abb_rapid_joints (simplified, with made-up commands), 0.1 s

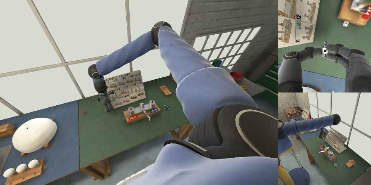R joints 95 32 -117 107 -65 -4 -17, 710 -138 126, 2 1 -100, -100 -1 -2, 9, tips 0 -17 159, 15 12 159, -15 16 161. Torso joints 881. Base. Camera 126 -52 848, 58 -40 -71, -57 -82 0
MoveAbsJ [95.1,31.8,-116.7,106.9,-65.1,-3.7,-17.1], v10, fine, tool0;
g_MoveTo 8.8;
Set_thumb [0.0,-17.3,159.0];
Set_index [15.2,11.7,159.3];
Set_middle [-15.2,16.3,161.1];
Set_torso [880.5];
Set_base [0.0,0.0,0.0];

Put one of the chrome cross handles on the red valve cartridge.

MoveAbsJ [96.5,37.8,-116.6,113.2,-66.9,-4.3,-13.2], v400, fine, tool0;
g_MoveTo 0.0;
Set_thumb [0.0,-11.6,156.0];
Set_index [15.2,10.0,158.4];
Set_middle [-15.2,9.0,157.8];
